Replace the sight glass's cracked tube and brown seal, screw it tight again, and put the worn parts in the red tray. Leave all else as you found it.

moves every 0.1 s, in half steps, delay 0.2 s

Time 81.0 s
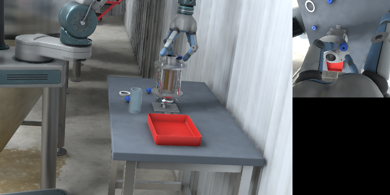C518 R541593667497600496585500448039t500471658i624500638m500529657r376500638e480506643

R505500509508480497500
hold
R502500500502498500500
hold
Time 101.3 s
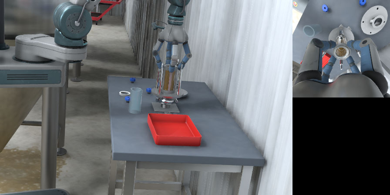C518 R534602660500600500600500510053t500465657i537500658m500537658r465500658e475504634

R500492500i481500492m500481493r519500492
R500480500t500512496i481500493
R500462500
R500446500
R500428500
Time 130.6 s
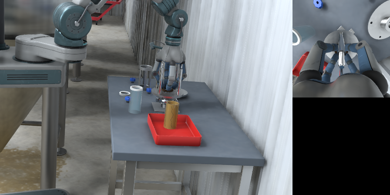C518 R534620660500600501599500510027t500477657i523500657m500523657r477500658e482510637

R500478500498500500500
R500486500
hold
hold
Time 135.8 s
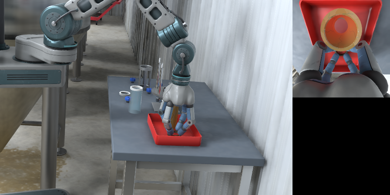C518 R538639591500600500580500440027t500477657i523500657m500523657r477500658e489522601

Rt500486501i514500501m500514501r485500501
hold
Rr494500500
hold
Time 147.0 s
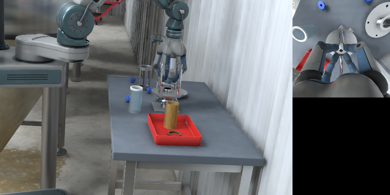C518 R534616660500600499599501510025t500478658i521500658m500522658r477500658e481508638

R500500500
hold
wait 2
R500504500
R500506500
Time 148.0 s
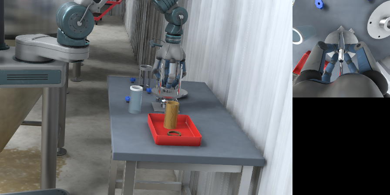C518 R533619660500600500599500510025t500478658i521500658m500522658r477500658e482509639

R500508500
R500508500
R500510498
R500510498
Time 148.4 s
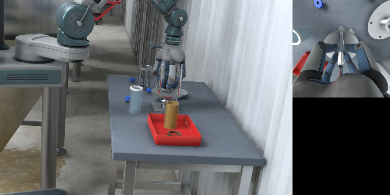C518 R534621660500600500599500510025t500478658i521500658m500522658r477500658e483509639

R500508498
R500508498
R500500500
hold
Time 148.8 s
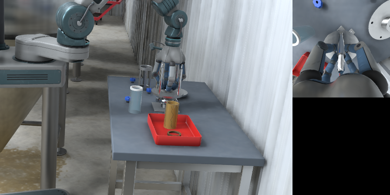C518 R534622660500600500599500510025t500478658i521500658m500522658r477500658e483510639

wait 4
Rt500507497i492500496m500490496r508500497
Rt500499499i500500498m500498498r501500498
Rt500487500i514500500m500512500r488500500
Rt500479500i522500500m500520499r481500500
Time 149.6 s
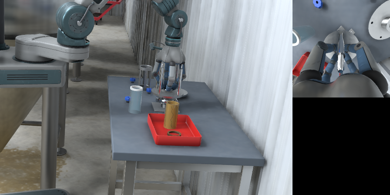C518 R534622660500600500599500510025t500478658i521500658m500522658r477500658e483510639

Rt500481500m500520500r482500501
Ri512500500r489500500
Rm500505500
hold
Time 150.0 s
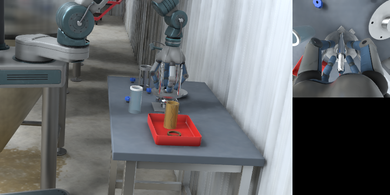C518 R534622660500600500599500510063t500458658i540500658m500541658r459500658e483510639

R500496500
R500482500
R500462500
R498440498
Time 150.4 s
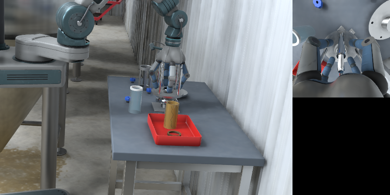C518 R534621660500600500599500510068t500456658i543500658m500543658r457500658e483509639

R500424500
R500408500
R500402500
R498408498500502500500
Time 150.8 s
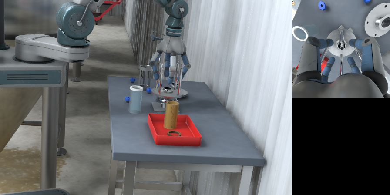C518 R534608660500600500599500510068t500456658i543500658m500543658r456500658e476504636

R494422497
R478434487500504502500
R456446474500506502500
R430464457500506500500
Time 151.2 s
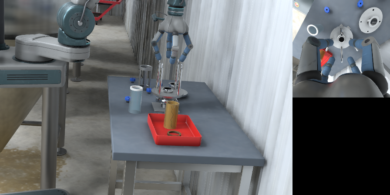C518 R533590659501600500600499509068t500456658i543500658m500543658r456500658e468500633

R413486449500508500500
R410516447500508502500
R419546450498508502500
R436574460498508502500e470498470
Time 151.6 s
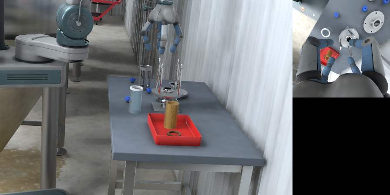C518 R518584650501600500600499504068t500456658i543500658m500543658r456500658e451496624

R450590470500508502500
R467592480500508502500
R483584490500506500500
R494566497500504500500
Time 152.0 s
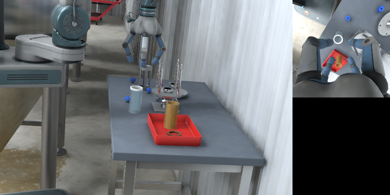C518 R505600642500600500600500498068t500456658i543500658m500543658r456500658e449496621

R498546498500504500500
R498524498
hold
R500500500
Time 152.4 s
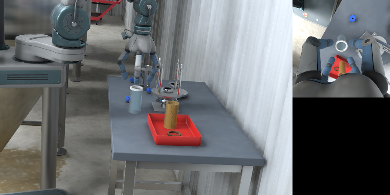C518 R503612642500600500600500495068t500456658i543500658m500543658r456500658e455497623

hold
hold
hold
hold
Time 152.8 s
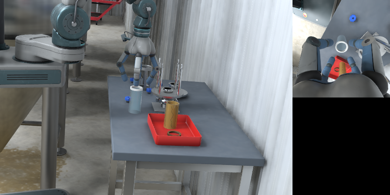C518 R503613642500600500600500495068t500456658i543500658m500543658r456500658e455497623

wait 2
R500512500
R500526500
R500536500
R500538500
R500532500
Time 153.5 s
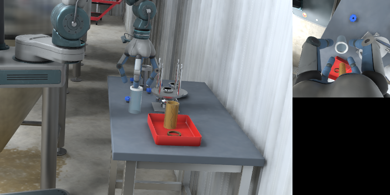C518 R503616642500600500600500495068t500456658i543500658m500543658r456500658e459498625

R500524500
R500514500
hold
hold
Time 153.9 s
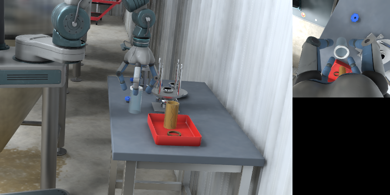C518 R503622642500600500600500495068t500456658i543500658m500543658r456500658e464499627

hold
Rt500505500i495500500m500495500r505500500
hold
Rt500505500i495500500m500495500r505500500
Rt500505500i495500500m500495500r505500500
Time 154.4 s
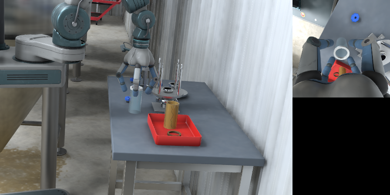C518 R503623642500600500600500495061t500460658i540500658m500540658r460500658e464499627

Rt500505500i495500500m500495500r505500500
Rt500505500i495500500m500495500r505500500
Rt500505500i495500500m500495500r505500500
Rt500505500i495500500m500495500r505500500
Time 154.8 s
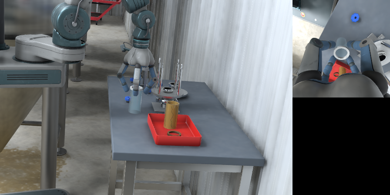C518 R503623642500600500600500495049t500466658i535500658m500534658r465500658e464499627

Rt500505500i495500500m500495500r505500500
Rt500505500i495500500m500499500r505500500
Rt500502499i497500499m500497499r503500499
Rt500504498i492500497m500491497r507500497
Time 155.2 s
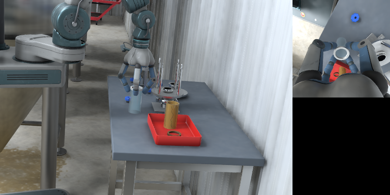C518 R503623642500600500600500495042t500470658i531500658m500531658r470500658e463499627

Rt500507497i488500495m500486495r511500495
Rt500508497i487500495m500486495r512500495
R500492500
R500480500
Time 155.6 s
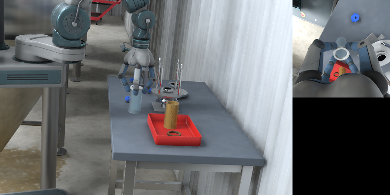C518 R503623642500600500600500495039t500471657i530500658m500530658r471500657e464499627

R500462500
R500444500500498500500
R504424501500496500500e446488471
R507404505500494500500
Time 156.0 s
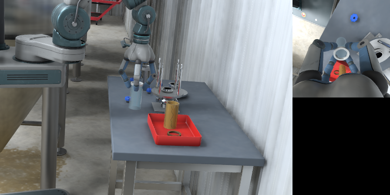C518 R503616642500600500600500495039t500471657i529500658m500530658r471500657e457497624

R511394507500494500500
R518390512500494500500
R524390515500494502500
R528392516500494502500
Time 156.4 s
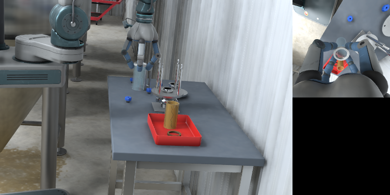C518 R506594643501600500600499499039t500471657i529500658m500530658r471500657e446496619

R537398521500494502500
R544406526498494500500
R553426533498494500500
R564450540500494500500
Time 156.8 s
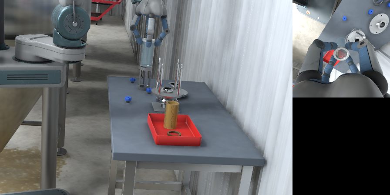C518 R513573647500600500600500504039t500471657i529500658m500530658r471500657e446496621

R572474543
R574490543500496500500
R564506538500496500500
R546520528500496498500
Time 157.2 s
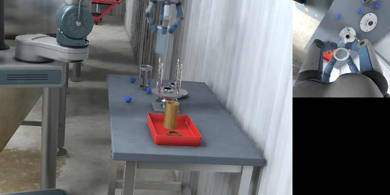C518 R527566655500600500600500507039t500471657i529500658m500530658r471500657e460497629

R528540516500496498500
R513560506
R504580503
R500596500e518512498
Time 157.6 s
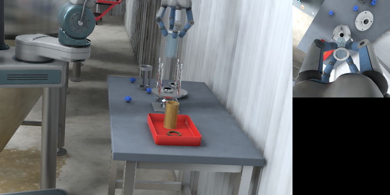C518 R534574660500600500600500510039t500471657i529500658m500530658r471500657e467499633

R500598500e522514497
R500588498
R500570500
R498550500
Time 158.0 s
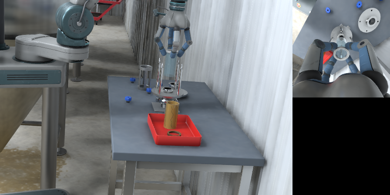C518 R534593660500600500600500510039t500471657i529500658m500530658r471500657e472502634

R498530498
R500512500
hold
hold
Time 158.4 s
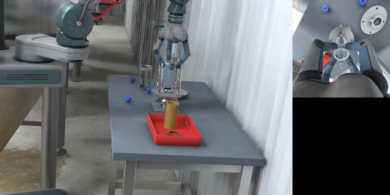C518 R534601660500600500600500510039t500471657i529500658m500530658r471500657e474503635

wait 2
R498502500
R498504500
R498506500
R500506500
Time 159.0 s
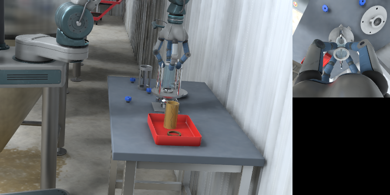C518 R534601660500600500600500510039t500471657i529500658m500530658r471500657e474503635

R500508500
R500508500
R500508500
R500506500
